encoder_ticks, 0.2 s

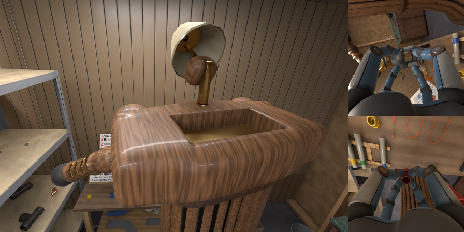R joints 19 71 -119 109 61 -71 -116, 462 45 159, 1 0 -100, -81 -59 -1, 22, tips 0 -20 178, 21 0 178, 0 22 178, -21 0 178. L joints 62 60 -106 79 132 -95 -76, 495 218 288, -59 -76 -29, -33 55 -77, 57, tips 0 38 179, 39 0 179, 0 -38 179, -38 0 179. Torso joints 632. Base. Camera -453 298 1127, 86 -33 -39, -33 -94 5
2262,2859,695,3292,2737,1240,729,22,0,-20,178,21,0,178,0,22,178,-21,0,178,2755,2735,841,2942,3554,962,1188,57,0,38,179,39,0,179,0,-38,179,-38,0,179,632,0,0,2048

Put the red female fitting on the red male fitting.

2280,2916,707,3362,2779,1225,646,8,0,-8,171,2,0,167,-1,2,167,-2,-1,167,2769,2715,837,2953,3557,981,1204,57,0,38,179,39,0,179,0,-38,179,-38,0,179,632,0,0,2048
